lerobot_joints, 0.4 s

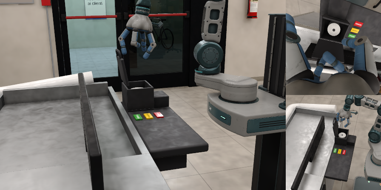R joints 65 -50 -13 109 -15 72 -60, 443 -195 286, 21 2 -98, 50 86 13, 85, tips 0 -125 136, 47 0 157, 0 -21 116, -47 0 158. Torso joints 575. Camera 700 1030 463, -22 -94 -28, -97 23 -2
{"j1.pos": 65.5, "j2.pos": -50.3, "j3.pos": -12.8, "j4.pos": 108.8, "j5.pos": -14.7, "j6.pos": 72.0, "j7.pos": -59.7, "grip.pos": 53, "thumb_x.pos": 0.0, "thumb_y.pos": -125.1, "thumb_z.pos": 136.5, "index_x.pos": 47.0, "index_y.pos": 0.0, "index_z.pos": 157.2, "middle_x.pos": 0.0, "middle_y.pos": -21.3, "middle_z.pos": 116.3, "ring_x.pos": -46.8, "ring_y.pos": 0.0, "ring_z.pos": 157.5, "t1.pos": 574.6}

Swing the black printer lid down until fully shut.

{"j1.pos": 65.5, "j2.pos": -49.7, "j3.pos": -11.8, "j4.pos": 103.1, "j5.pos": -20.5, "j6.pos": 71.6, "j7.pos": -70.7, "grip.pos": 53, "thumb_x.pos": 0.0, "thumb_y.pos": -125.8, "thumb_z.pos": 136.0, "index_x.pos": 46.4, "index_y.pos": 0.0, "index_z.pos": 157.3, "middle_x.pos": 0.0, "middle_y.pos": -21.1, "middle_z.pos": 116.9, "ring_x.pos": -46.6, "ring_y.pos": 0.0, "ring_z.pos": 157.6, "t1.pos": 574.5}
